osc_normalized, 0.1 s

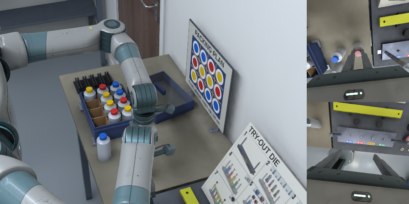R 417 -316 216, 0 0 -100, 0 -100 0, 128. L 516 -29 109, 0 0 -100, 5 -100 0, 25. Base. Camera 210 -1056 1228, 24 73 -64, 95 -30 1

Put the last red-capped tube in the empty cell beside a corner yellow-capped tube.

[0.000, 0.000, 0.000, 0.000, 0.000, 0.000, -1.00, 0.001, 0.004, 0.045, 0.000, 0.000, 0.000, 0.68, 0.000, 0.000, 0.000]
